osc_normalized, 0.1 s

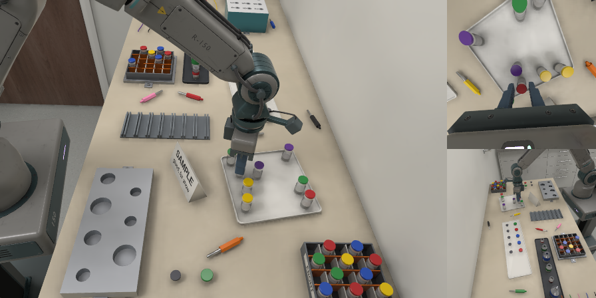R 585 -50 51, 0 1 -100, -42 -91 -1, 30. Camera 403 -495 587, 20 66 -72, 97 -22 7

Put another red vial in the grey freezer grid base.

[0.000, 0.000, 0.000, 0.000, 0.000, 0.000, 0.68]
